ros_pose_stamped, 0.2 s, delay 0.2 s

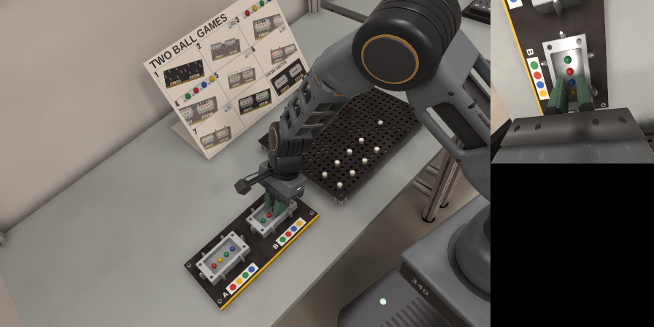R 282 -365 5, 36 6 -93, 17 -99 0, 17. Base. Camera 459 50 751, -19 -59 -78, -83 52 -19
pose: {position: {x: 0.2822, y: -0.3651, z: 0.0052}, orientation: {x: -0.979, y: -0.081, z: -0.187, w: 0.016}}
gripper: {position: 0.0174}
base: {forward: 0.0000, left: 0.0000, turn_left: 0.000}

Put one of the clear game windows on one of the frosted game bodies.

pose: {position: {x: 0.2821, y: -0.3651, z: 0.0305}, orientation: {x: -0.979, y: -0.081, z: -0.187, w: 0.015}}
